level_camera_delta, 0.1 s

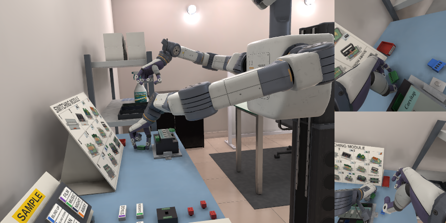R -93 77 1155, -7 87 -49, -99 0 14, 33, tips 15 13 110, 15 80 111, 7 43 74, -9 40 66, -22 39 60. L -134 336 1045, 0 100 0, 93 0 -38, 27, tips 15 -18 124, 15 -76 125, 6 -44 68, -10 -41 60, -22 -40 54. Base. Camera 351, -1 18 98, 100 6 0

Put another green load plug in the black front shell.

Rt500500500i500500500m500500500r500500500l500500500 L500500500507500497501t500500500i500500500m500500505r500500505l501501504 B500500500
